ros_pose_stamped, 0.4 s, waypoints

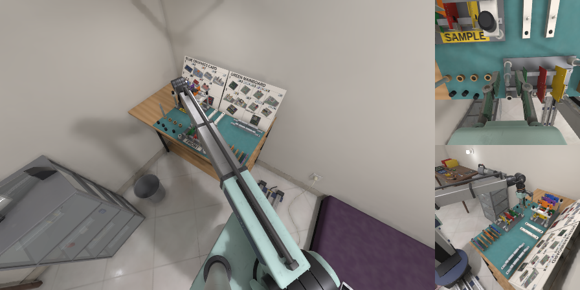R 526 774 144, 16 0 -99, 0 -100 0, 30. Base. Camera 15 210 826, 47 32 -82, 56 -83 0
pose: {position: {x: 0.5259, y: 0.7744, z: 0.1442}, orientation: {x: -0.997, y: -0.001, z: -0.081, w: 0.002}}
gripper: {position: 0.0297}
base: {forward: 0.0000, left: 0.0000, turn_left: 0.000}

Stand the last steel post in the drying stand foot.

pose: {position: {x: 0.5228, y: 0.7884, z: 0.2172}, orientation: {x: -0.992, y: -0.044, z: -0.107, w: 0.055}}
base: {forward: 0.0001, left: -0.0002, turn_left: 0.000}
